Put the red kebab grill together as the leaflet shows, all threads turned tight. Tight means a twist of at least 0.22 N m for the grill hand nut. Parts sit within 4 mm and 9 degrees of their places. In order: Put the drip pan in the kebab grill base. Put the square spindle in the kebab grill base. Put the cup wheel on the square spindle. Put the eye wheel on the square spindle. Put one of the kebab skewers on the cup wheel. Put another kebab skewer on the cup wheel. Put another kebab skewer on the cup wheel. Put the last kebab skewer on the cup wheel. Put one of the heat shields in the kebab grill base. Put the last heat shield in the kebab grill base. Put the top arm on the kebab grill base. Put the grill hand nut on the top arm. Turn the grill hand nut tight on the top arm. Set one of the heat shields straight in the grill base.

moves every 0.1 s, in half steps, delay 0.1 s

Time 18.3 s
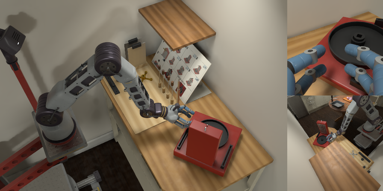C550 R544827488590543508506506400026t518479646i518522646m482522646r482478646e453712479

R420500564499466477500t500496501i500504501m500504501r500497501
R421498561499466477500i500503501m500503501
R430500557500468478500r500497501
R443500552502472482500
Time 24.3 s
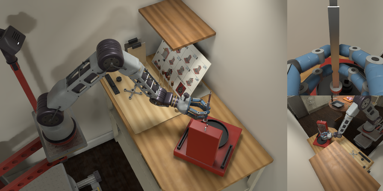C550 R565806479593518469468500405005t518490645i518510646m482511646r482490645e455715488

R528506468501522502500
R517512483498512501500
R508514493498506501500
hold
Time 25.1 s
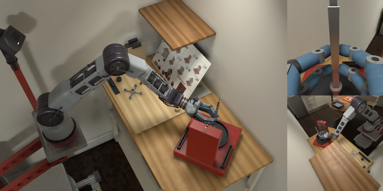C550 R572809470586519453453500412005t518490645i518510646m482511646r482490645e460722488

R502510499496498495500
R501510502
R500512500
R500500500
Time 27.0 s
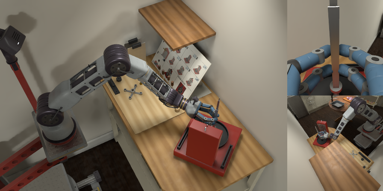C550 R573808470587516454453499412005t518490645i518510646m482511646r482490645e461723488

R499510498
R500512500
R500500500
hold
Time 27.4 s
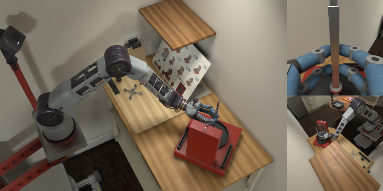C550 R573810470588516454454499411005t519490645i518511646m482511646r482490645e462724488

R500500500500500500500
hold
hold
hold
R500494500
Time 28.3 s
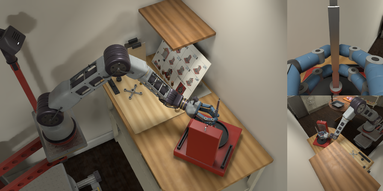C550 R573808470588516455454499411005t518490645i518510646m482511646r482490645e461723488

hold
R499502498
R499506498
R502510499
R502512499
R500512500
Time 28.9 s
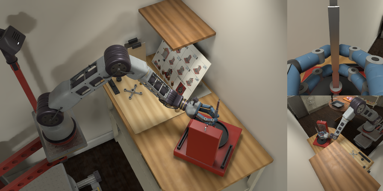C550 R573810470588516455454499411005t518490645i518510646m482511646r482490645e462724488

R500500500
hold
hold
R500500500
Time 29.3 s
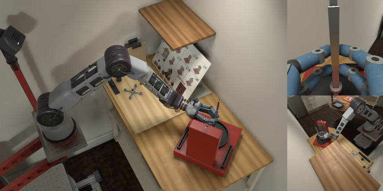C550 R573809470588516455454499411005t518490645i518510646m482511646r482490645e461724488

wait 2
R498494501
R498490501
R500490500
hold
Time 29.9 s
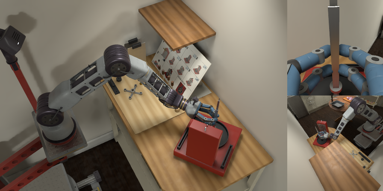C550 R573808470588516455454499411005t518490645i518510646m482511646r482490645e461723488

R500498500
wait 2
R500504500500498500500
R500508500
R499512498500498500500
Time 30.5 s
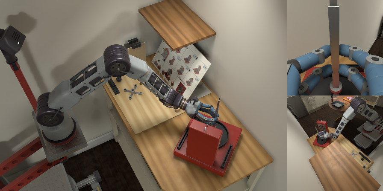C550 R573808470588516455455499411005t518490645i518510646m482511646r482490645e461723488

R500510500
R497512499
R500500500
hold
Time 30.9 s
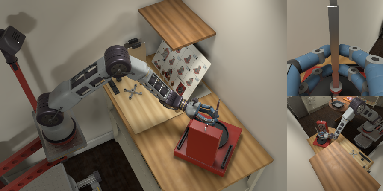C550 R573810470588515456455499411005t519490645i518511646m482511646r482490645e461723487

hold
hold
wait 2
R498494501
R498490501
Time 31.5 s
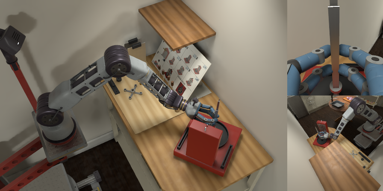C550 R573809470588516456455499411005t518490645i518511646m482511646r482490645e461723487

R500490500
Rt500527483i500457468m500458467
hold
R500498500
hold
R498496501503504503500
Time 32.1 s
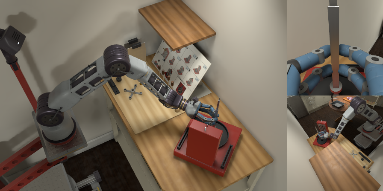C550 R573808470588516456455499411005t518489645i518510646m482510646r482490645e461722487

R498494501504510505500
R499498503
R499508503
R500510500
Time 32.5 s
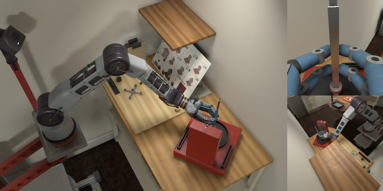C550 R572808470586519452452499413005t518489645i518510646m482510646r482490645e460722488

R501512502501500502500
R500512500
R500512500
R500510500
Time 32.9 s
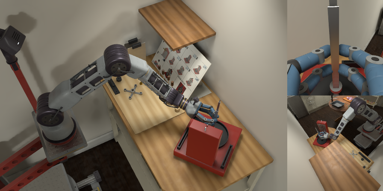C550 R572811470586520452451499413005t518489645i518510646m482510646r482490645e461724489

R500510500
R500510500
R500512500
R500510500
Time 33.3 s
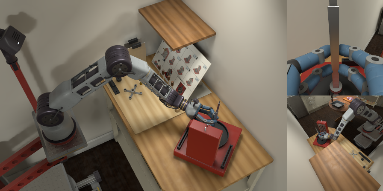C550 R572813470586519452451499413005t518489645i518510646m482510646r482490645e462725489

R498512501
R498510501
R500512500
R500508500
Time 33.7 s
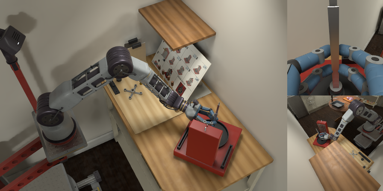C550 R572816470586520452451499413005t518489645i518510646m482510646r482490645e463727489

R500504500
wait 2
R500502500t500516492i500473485m500473485r500524487
Rt500502499i500497499m500497499r500503499
Rt500499500i500501500m500501500r500500501
Rr500501500
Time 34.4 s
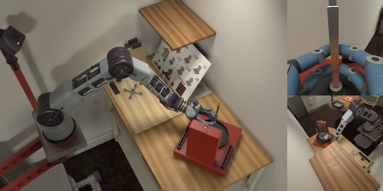C550 R572816470586519452451499413007t518488646i518511646m482512646r482488646e464727489

Rr500500499
Rt500500499i500500499m500500499r500500499
Rt500496499i500503499m500503499r500496499
Rt500490501i500510500m500510500r500490500
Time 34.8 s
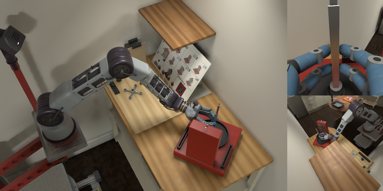C550 R572817470586520452451499413010t518487645i518513646m482513646r482487646e464727489

Rt500486501i500514500m500513500r500487500
Rt500487502i500514501m500513501r500487501
Rt500492501m500509501r500491501
Rt500497500
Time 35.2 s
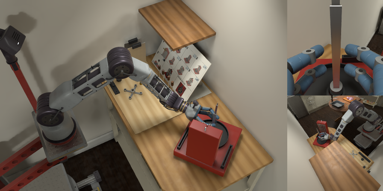C550 R572817470586520452451499413039t518472647i518527647m482526646r482474646e464727489

Rm500502500
hold
hold
R498500501
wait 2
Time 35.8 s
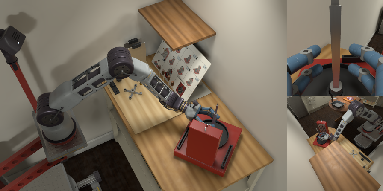C550 R572817470586520452451499413043t518470646i518530647m482530647r482470647e464727489

hold
R498500501
R491498506
R474494515
R453490529
R431490544501498502500
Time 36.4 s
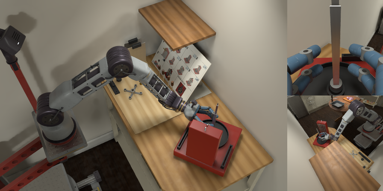C550 R568816472586519452452499413043t518470646i518530647m482530647r482470647e461724491

R418496554501494504500
R414504560500490506500
R415510563501486508500
R414512566502486510500
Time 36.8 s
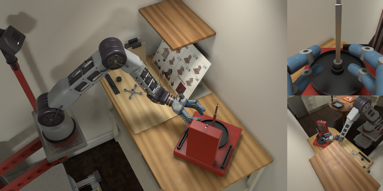C550 R552816484588522457457498410043t518470646i518530647m482530647r482470647e453716498

R414512566502486510500
R416512565502486510500
R416512565504486509500
R416512565504486509500
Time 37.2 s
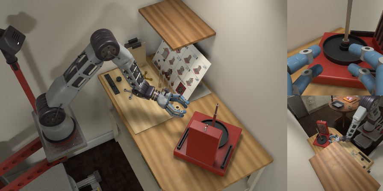C550 R536818496590528466465497406043t518470646i518530647m482530647r482470647e447712503

R416512565502486510500
R415512563502484510500
R416512565502484510500
R416512565502486510500
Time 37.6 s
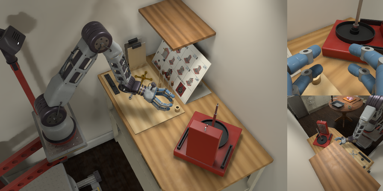C550 R516821512591536478478497403043t518470646i518530647m482530647r482470647e436707513

R416512565503486512500
R416510565503486512500
R416512565502486510500
R416512565504486509500
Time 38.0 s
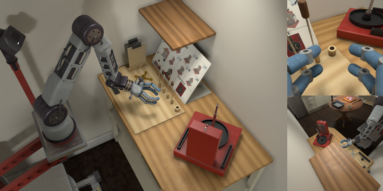C550 R498824526589543487488496401043t518470646i518530647m482530647r482470647e426704521

R416512565504484509500
R416512565502484510500
R416514565502486510500
R417512567502486510500
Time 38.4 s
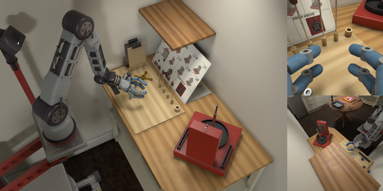C550 R480826539587549498499498400043t518470646i518530647m482530647r482470647e414702528

R422512563502486510500
R431514555502486510500
R451518545503490507500
R472522532502492506500
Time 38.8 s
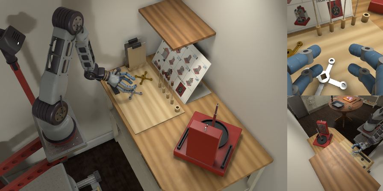C550 R465829551584553506508499400043t518470646i518530647m482530647r482470647e405702532

R491526521
R504528511
R509524507
R505512502
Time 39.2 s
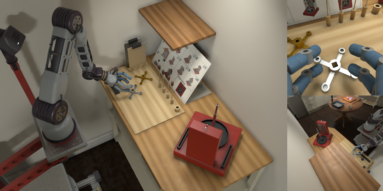C550 R462835556583555509511500401043t518470646i518530647m482530647r482470647e405706538

hold
R500500500
hold
R503506501
R509520501
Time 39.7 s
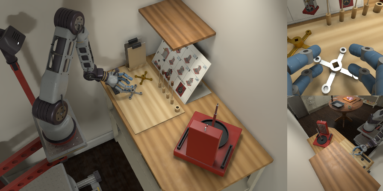C550 R463836556583555509511500401043t518470646i518530647m482530647r482470647e406707539

R515532500
R518536502501498502500
R519534503
R518530502500500500500
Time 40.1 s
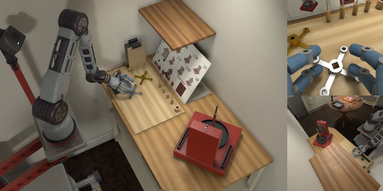C550 R465841557582556510512500401043t518470646i518530647m482530647r482470647e410711542

R512522502
R504510500
R502502499
hold
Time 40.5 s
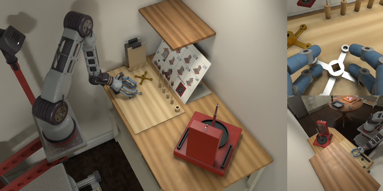C550 R468846557582556510512500401043t518470646i518530647m482530647r482470647e413716545

hold
Rm500490501r500510501
Rm500492502r500508502
Rm500491502r500509502
Rm500489500r500511500
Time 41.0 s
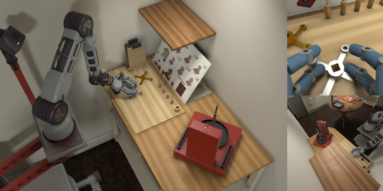C550 R468846557582556510512500401043t518470646i518530647m482523648r482477648e413716545

Rm500487498r500513498
Rm500486497r500514497
Rr500515496
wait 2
R500480500m500486496
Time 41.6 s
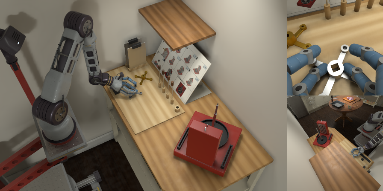C550 R468846557582556510512500401043t518470646i518530647m482520650r482481650e413716545

R502458499
R507442495500502500500
R516442487500504500500
R533438470500510500500
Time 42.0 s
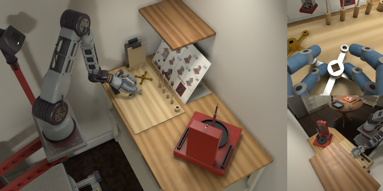C550 R469837556582556509511500401043t518470646i518530647m482520650r482481650e410707536

R551440454500516500500
R564442445500520500500
R569444441500520500500
R573444439500522500500
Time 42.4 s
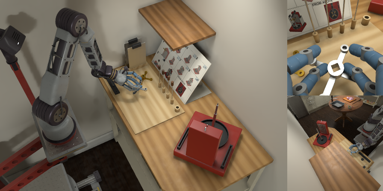C550 R478826548583556501501500400043t518470646i518530647m482520650r482481650e412700526

R573444439500522500500
R573446439500522500500
R573444439500520500500
R573444439500520500500
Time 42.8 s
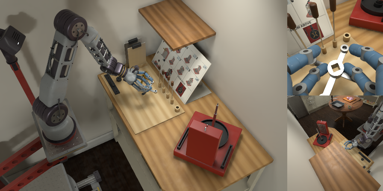C550 R495813533582556487484500401043t518470646i518530647m482520650r482482650e415692510

R572444437500522500500
R573446439499522498500
R573446439499522498500
R571444440500522500500
